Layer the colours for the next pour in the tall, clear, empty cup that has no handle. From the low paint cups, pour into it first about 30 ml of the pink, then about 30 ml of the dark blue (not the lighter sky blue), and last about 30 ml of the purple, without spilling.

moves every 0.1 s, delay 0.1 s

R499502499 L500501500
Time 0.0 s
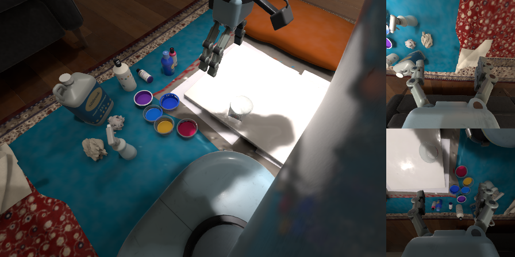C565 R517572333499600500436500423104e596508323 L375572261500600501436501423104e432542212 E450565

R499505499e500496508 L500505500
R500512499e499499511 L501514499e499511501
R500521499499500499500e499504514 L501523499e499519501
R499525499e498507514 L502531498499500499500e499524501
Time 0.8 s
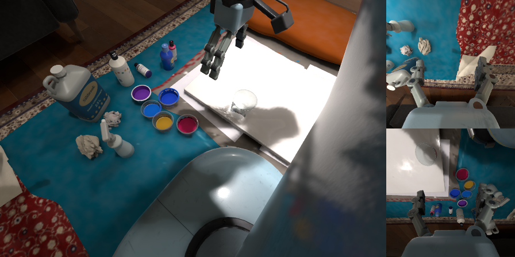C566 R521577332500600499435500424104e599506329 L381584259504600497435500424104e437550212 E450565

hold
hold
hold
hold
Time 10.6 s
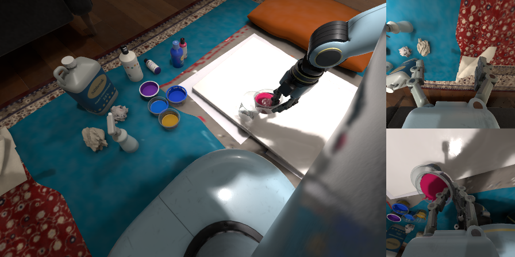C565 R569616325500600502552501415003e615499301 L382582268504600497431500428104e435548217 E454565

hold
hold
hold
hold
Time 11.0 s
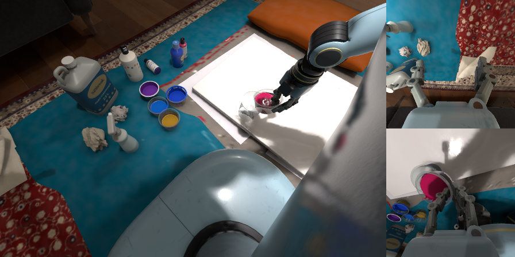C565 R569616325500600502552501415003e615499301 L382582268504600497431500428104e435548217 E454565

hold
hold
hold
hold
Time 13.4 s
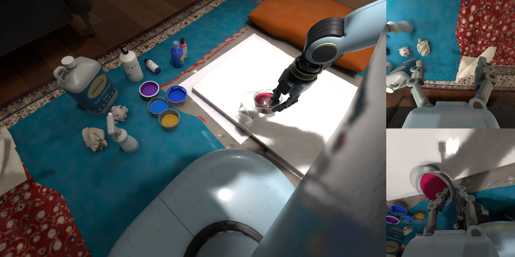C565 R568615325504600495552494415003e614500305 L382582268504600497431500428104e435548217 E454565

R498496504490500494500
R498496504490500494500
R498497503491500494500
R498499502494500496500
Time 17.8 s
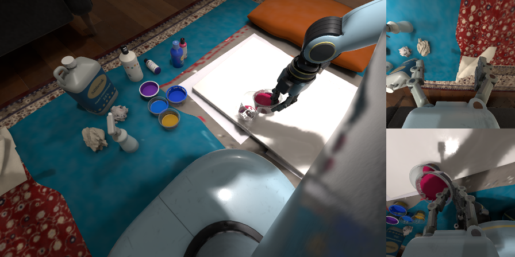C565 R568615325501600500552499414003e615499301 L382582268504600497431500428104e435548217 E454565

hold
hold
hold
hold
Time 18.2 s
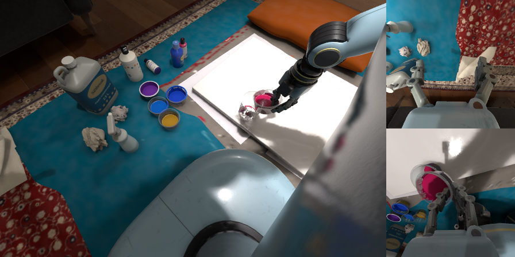C565 R568616325500600501552501415003e615499301 L382582268504600497431500428104e435548217 E454565

hold
hold
hold
hold
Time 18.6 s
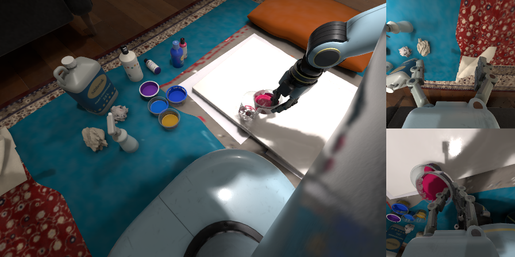C565 R569616325500600501552501415003e615499301 L382582268504600497431500428104e435548217 E454565

hold
hold
hold
hold
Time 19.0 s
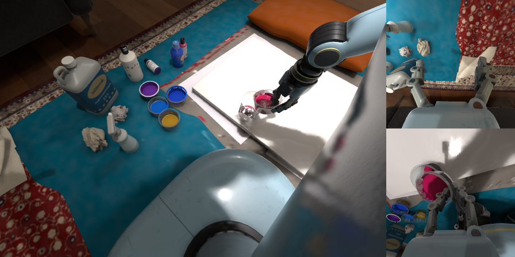C565 R569616325500600501552501415003e615499301 L382582268504600497431500428104e435548217 E454565

hold
hold
hold
hold
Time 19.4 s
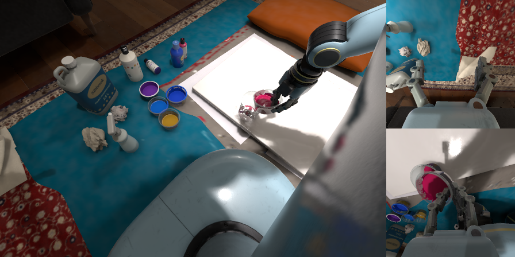C565 R569616325500600501552501415003e615499301 L382582268504600497431500428104e435548217 E454565

hold
hold
hold
hold
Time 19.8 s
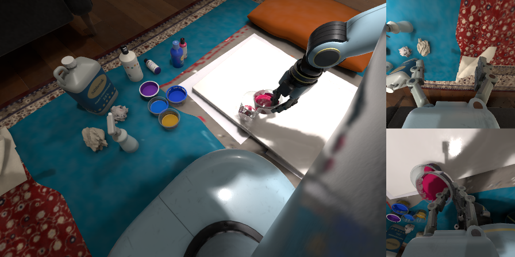C565 R569616325500600501552501415003e615499301 L382582268504600497431500428104e435548217 E454565

hold
hold
hold
hold
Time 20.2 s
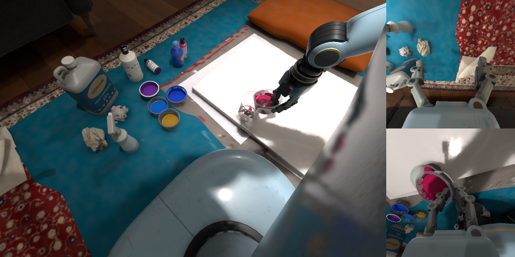C565 R569616325500600501552501415003e615499301 L382582268504600497431500428104e435548217 E454565

hold
hold
hold
hold
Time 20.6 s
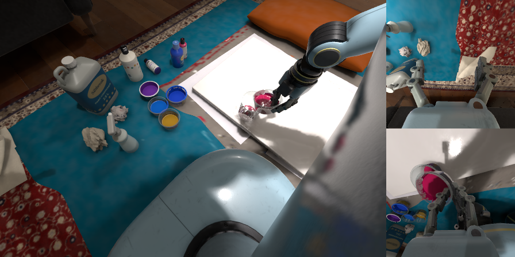C565 R569616325500600501552501415003e615499301 L382582268504600497431500428104e435548217 E454565

hold
hold
hold
hold
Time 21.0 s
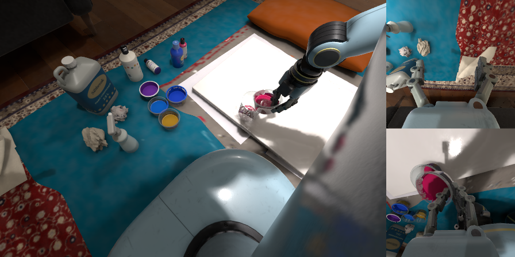C565 R569616325500600501552501415003e615499301 L382582268504600497431500428104e435548217 E454565

hold
hold
hold
hold
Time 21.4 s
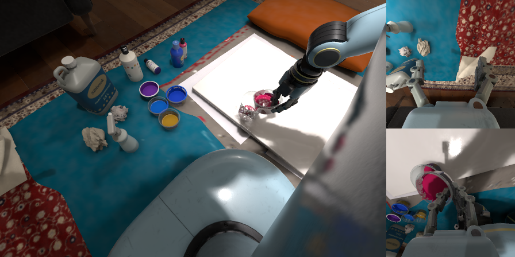C565 R569616325500600501552501415003e615499301 L382582268504600497431500428104e435548217 E454565

hold
hold
hold
hold
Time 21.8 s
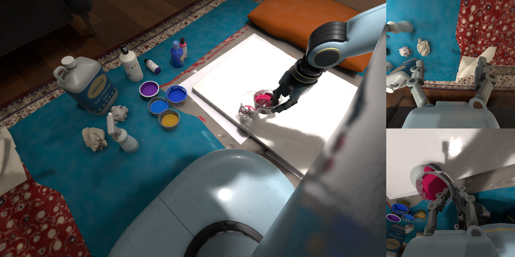C565 R569616325500600501552501415003e615499301 L382582268504600497431500428104e435548217 E454565

hold
hold
hold
hold
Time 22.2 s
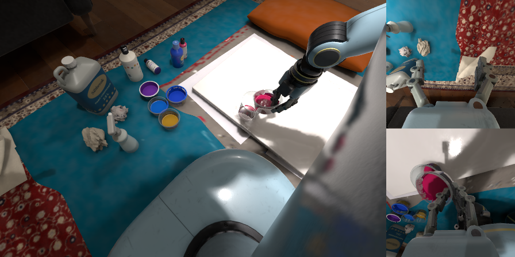C565 R569616325500600501552501415003e615499301 L382582268504600497431500428104e435548217 E454565

hold
hold
hold
hold
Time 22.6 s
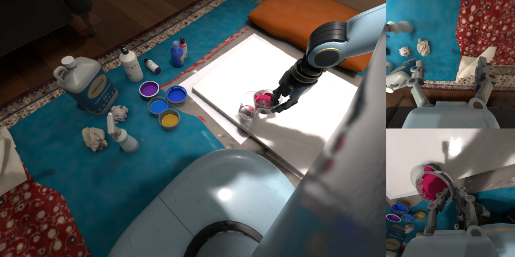C565 R569616325500600501552501415003e615499301 L382582268504600497431500428104e435548217 E454565

hold
hold
hold
hold
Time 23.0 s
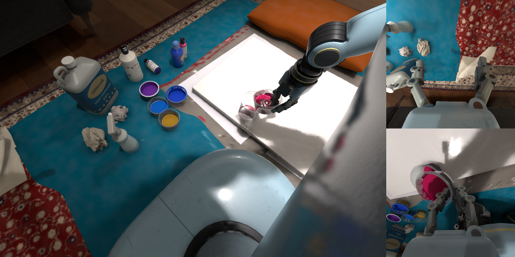C565 R569616325500600501552501415003e615499301 L382582268504600497431500428104e435548217 E454565

hold
hold
hold
hold
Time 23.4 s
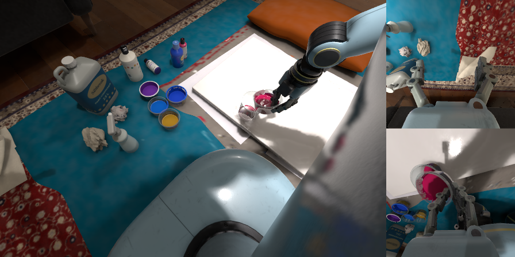C565 R569616325500600501552501415003e615499301 L382582268504600497431500428104e435548217 E454565

R496501500502500501500
R492501500503500502500
R485502499505500503500
R478502498507500504500
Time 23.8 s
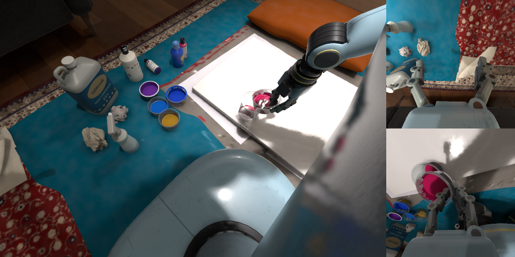C565 R566616325498600504552505415003e615501297 L382582268504600497431500428104e435548217 E454565

R469502497507500504500
R462502497507500504500
R457501497506500503500
R453501497505500503500
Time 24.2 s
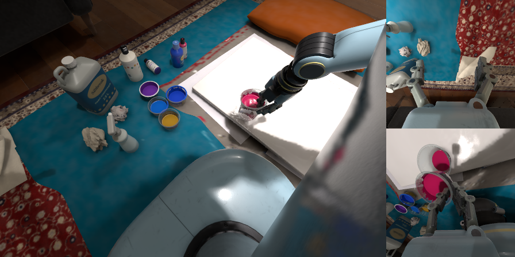C565 R552616323493599514551516416003e609513282 L382582268504600497431500428104e435548217 E454565

R452503497504500503500
R453506497504500503500
R456512497503500502500
R459518497503500502500
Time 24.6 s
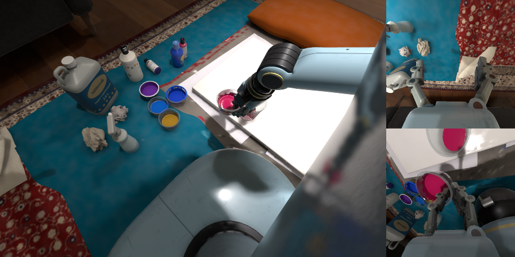C565 R531617322489597520551523417003e592529266 L382581268504600497431500428104e435548217 E454565

R461525498503500502500
R463530498503500502500
R467532497503500502500
R471532497502500502500
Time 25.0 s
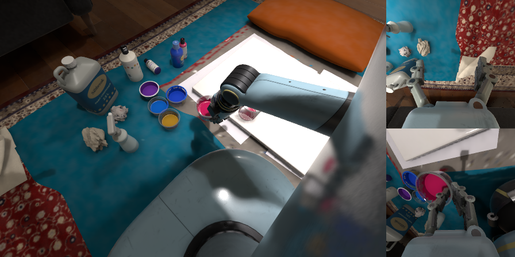C565 R514629321487596524550527418003e572539258 L382582268504600497431500428104e435548217 E454565

R478533498502500502500
R484533499
R492531499
R497529499
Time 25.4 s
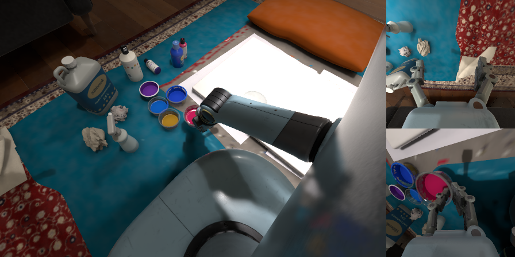C565 R505643321485595526550530419003e561544261 L382581268504600497431500428104e435548217 E454565

R500526499
R501522500
R501517500
R501512500
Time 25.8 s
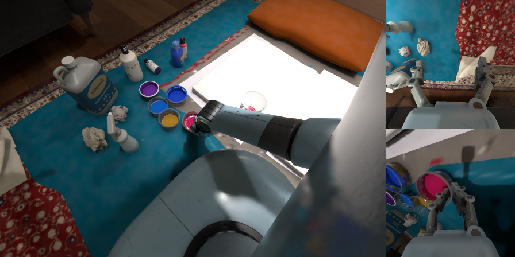C565 R505653320485595526549530419003e557547265 L382581268504600497431500428104e435548217 E454565

R500507500
R500505500500500500526
hold
hold
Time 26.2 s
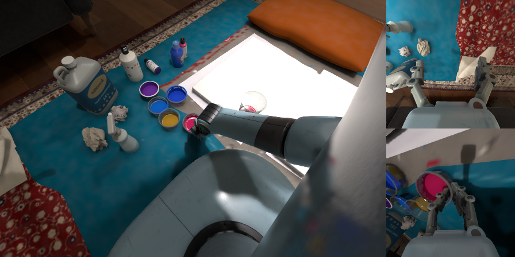C565 R505656320485595526549530418013e556547266 L382582268504600497431500428104e435548217 E454565

hold
hold
hold
hold
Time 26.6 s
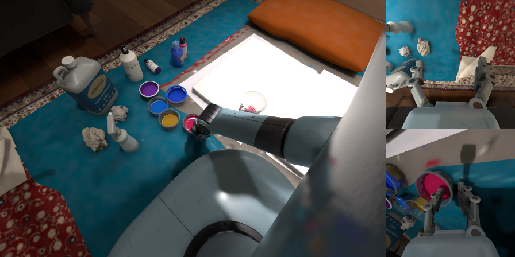C565 R505656320485595526549530418032e556547266 L382582268504600497431500428104e435548217 E454565

hold
R501498499
R502493498
R502486496
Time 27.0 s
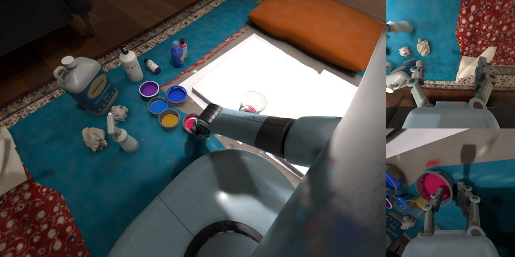C565 R505654320485595526549530418032e557547264 L382582268504600497431500428104e435548217 E454565

R501481497
R498480503
R494481512
R487487525
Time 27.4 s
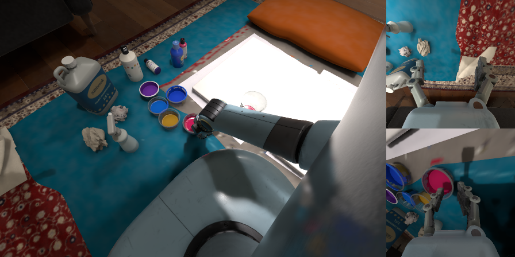C565 R505646320485595526549530418032e561545261 L382582268504600497431500428104e435548217 E454565

R481493536
R476497545
R475499549500500501500
R476501545
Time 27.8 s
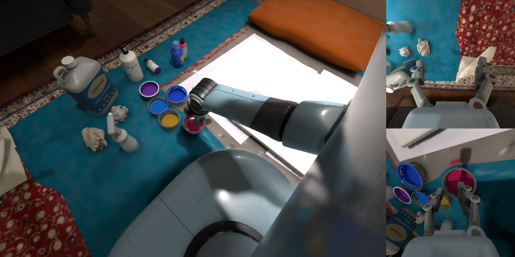C565 R497642337485595526549530419032e554549276 L382582268504600497431500428104e435548217 E454565

R480501538
R486500528
R492500518
R496501508
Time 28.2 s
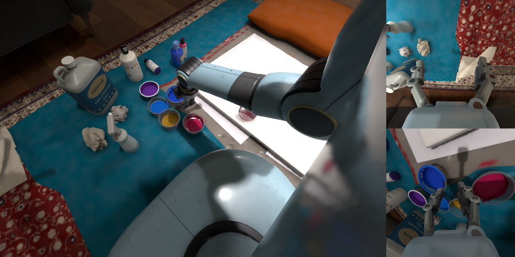C565 R489642351484595526549530418032e548551286 L382582268504600497431500428104e435548217 E454565

hold
hold
hold
hold
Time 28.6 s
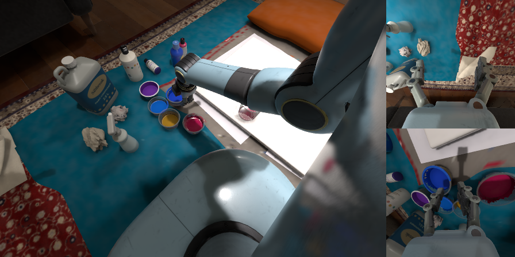C565 R488642352484595526549530419032e547551287 L382582268504600497431500428104e435548217 E454565

R499504501
R498507502
R497512503
R496516505
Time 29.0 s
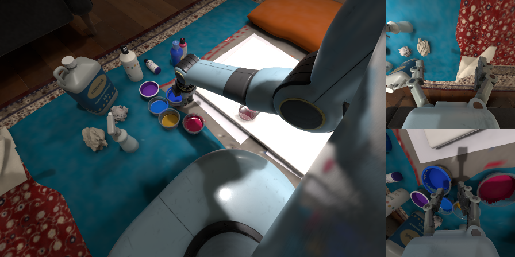C565 R488644353484595526549530419032e545551288 L382582268504600497431500428104e435548217 E454565

R495518506501500500500
R495519505
R497517504
R498513504
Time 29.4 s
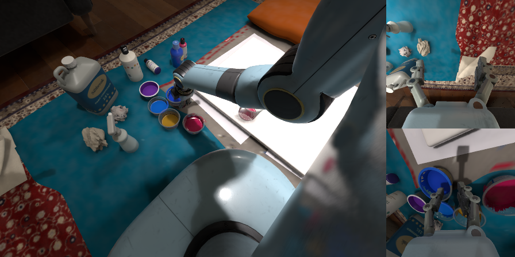C565 R486651355484595527549531419032e539551293 L382582268504600497431500428104e435548217 E454565

R498509503
R499506501
hold
hold
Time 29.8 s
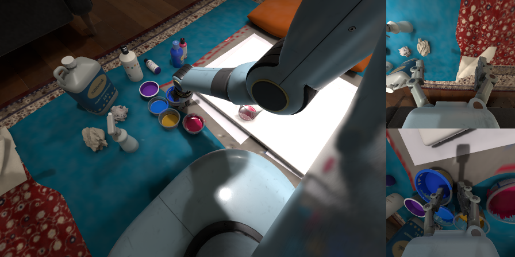C565 R485654356484595527549531419032e537551295 L382582268504600497431500428104e435548217 E454565

R500502501500500501468
hold
hold
hold
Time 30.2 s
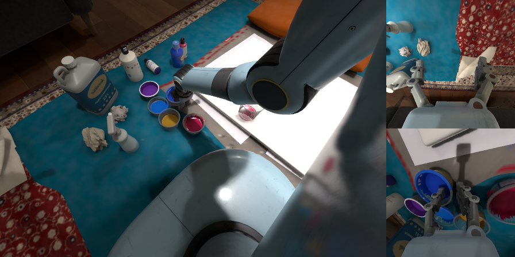C565 R485654356483595527549532419016e537551295 L382582268504600497431500428104e435548217 E454565

hold
hold
R500501500
R500499500
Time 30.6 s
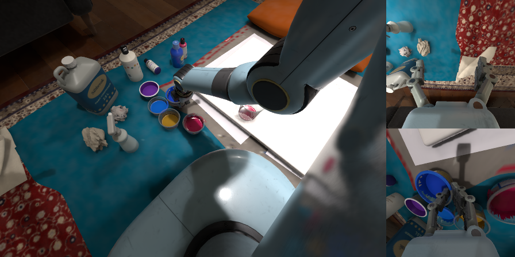C565 R485654356483595527549532419003e537551295 L382582268504600497431500428104e435548217 E454565

R500496500
R499490500
R500485500
R501479499
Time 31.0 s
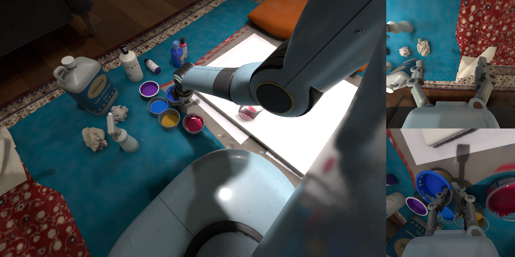C565 R485650356483595527549531419003e540551292 L382582268504600497431500428104e435548217 E454565

R501476497
R501477496
R501480497
R501486498
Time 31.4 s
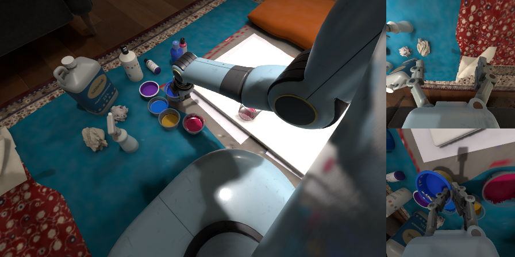C565 R486640354483595527549531419003e547551287 L382582268504600497431500428104e435548217 E454565

R500491499
R500497499
hold
R500501500
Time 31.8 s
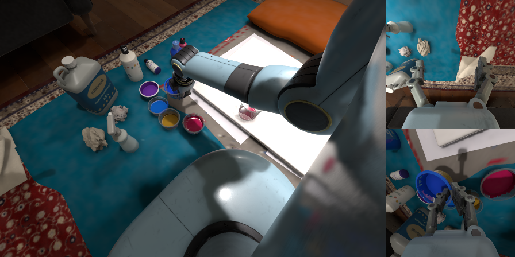C565 R486636354483595527549531419003e548551286 L382582268504600497431500428104e435548217 E454565

hold
R501501500
R504499499
R508495497
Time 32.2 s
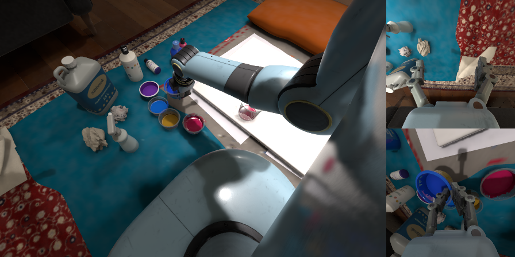C565 R487636354483595527549531419003e549551286 L382582268504600497431500428104e435548217 E454565

R514490495500500499500
R520487493499500499500
R526482491499500499500
R532479488498500499500
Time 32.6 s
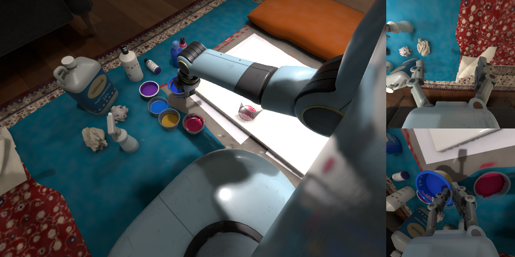C565 R494631351484595526549530418003e559549283 L382582268504600497431500428104e435548217 E454565

R536476487
R538476487498500499500
R539479486498500499500
R540483485498500499500
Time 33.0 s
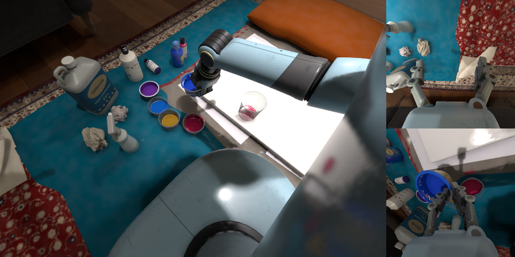C565 R510620345486596523550527418003e578541282 L382582268504600497431500428104e435548217 E454565

R542488484498500499500
R543493484497500499500
R545497484
R546499484498500499500
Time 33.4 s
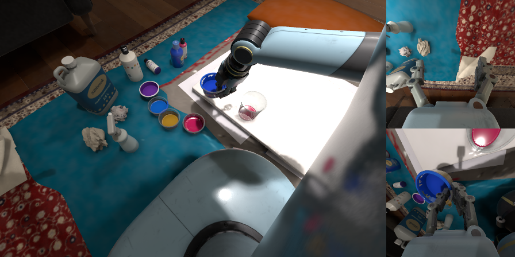C565 R528615339487597520550524417003e598527285 L382582268504600497431500428104e435548217 E454565

R546501483498500498500
R545501483497500498500
R543501484497500498500
R540501486496500498500
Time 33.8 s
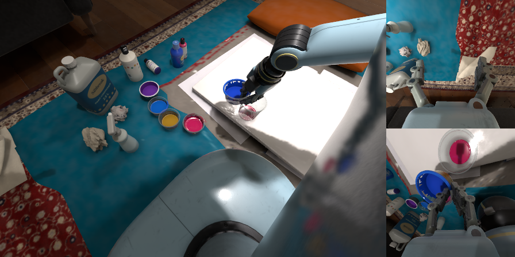C565 R548615331489598517551520416003e611510291 L382582268504600497431500428104e435548217 E454565

R535500488494500497500
R529499490492500495500
R523499493491500494500
R518499496491500494500
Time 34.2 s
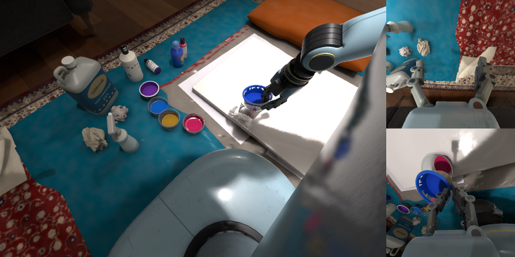C565 R563614326495600507551509415003e615499300 L382582268504600497431500428104e435548217 E454565

R512499498492500495500
R508500498493500495500
R505500499495500496500
R503501500497500498500
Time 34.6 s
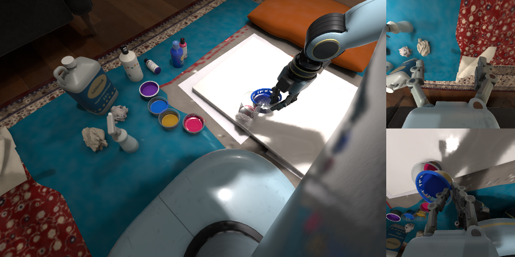C565 R568613325502600495552495414003e614498306 L382582268504600497431500428104e435548217 E454565

R502501500498500499500
hold
hold
R499502501
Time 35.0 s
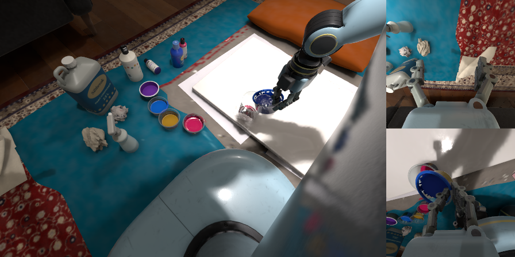C565 R568613325504600493552492415003e614497307 L382582268504600497431500428104e435548217 E454565

hold
hold
hold
R500502500
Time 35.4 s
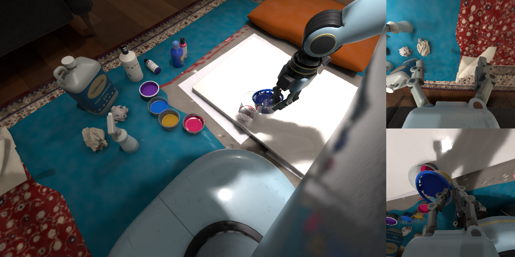C565 R568613325504600493552492415003e614498307 L382582268504600497431500428104e435548217 E454565

hold
hold
hold
hold
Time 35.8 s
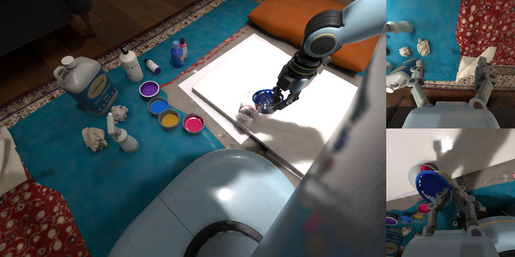C565 R568613325504600493551492415003e614498307 L382582268504600497431500428104e435548217 E454565

hold
hold
hold
hold
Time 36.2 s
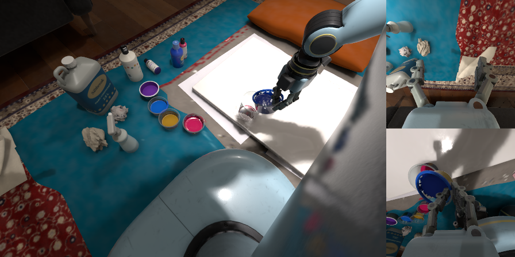C565 R568613325504600493551492415003e614498307 L382582268504600497431500428104e435548217 E454565

hold
hold
hold
hold
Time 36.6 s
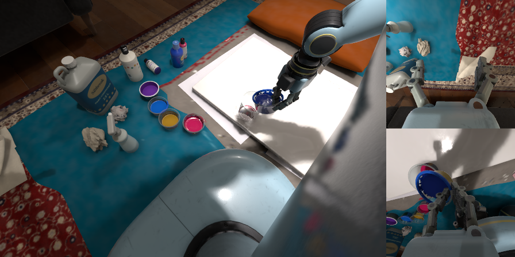C565 R568613325504600493551492415003e614498307 L382582268504600497431500428104e435548217 E454565

hold
hold
hold
hold
